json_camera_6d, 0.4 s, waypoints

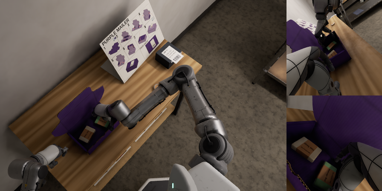R -219 126 1319, -2 43 90, -92 -37 15, 55, tips 11 3 134, 16 99 136, 7 49 67, -11 47 60. L -394 302 1162, -2 43 90, -59 73 -36, 17, tips 16 -27 122, 18 -74 123, 7 -47 80, -11 -44 71. Base. Camera 1303, 2 -43 -90
{"right": {"position": [-0.219, 0.126, 1.319], "rotation": [-0.403, 0.823, -0.401, -0.915, -0.373, 0.155], "gripper": 0.055, "thumb": [0.011, 0.003, 0.134], "index": [0.016, 0.099, 0.136], "middle": [0.007, 0.049, 0.067], "ring": [-0.011, 0.047, 0.060]}, "left": {"position": [-0.394, 0.302, 1.162], "rotation": [0.810, 0.536, -0.240, -0.586, 0.725, -0.361], "gripper": 0.017, "thumb": [0.016, -0.027, 0.122], "index": [0.018, -0.074, 0.123], "middle": [0.007, -0.047, 0.080], "ring": [-0.011, -0.044, 0.071]}, "base": [0.000, 0.000, 0.000]}

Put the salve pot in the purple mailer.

{"right": {"position": [-0.179, 0.079, 1.271], "rotation": [-0.271, 0.865, -0.423, -0.962, -0.253, 0.099], "gripper": 0.057, "thumb": [0.010, 0.001, 0.134], "index": [0.016, 0.101, 0.136], "middle": [0.007, 0.048, 0.076], "ring": [-0.011, 0.045, 0.068]}, "left": {"position": [-0.394, 0.302, 1.161], "rotation": [0.810, 0.536, -0.239, -0.586, 0.725, -0.361], "gripper": 0.017, "thumb": [0.016, -0.027, 0.122], "index": [0.018, -0.074, 0.123], "middle": [0.007, -0.047, 0.080], "ring": [-0.011, -0.044, 0.071]}, "base": [0.000, 0.000, 0.000]}
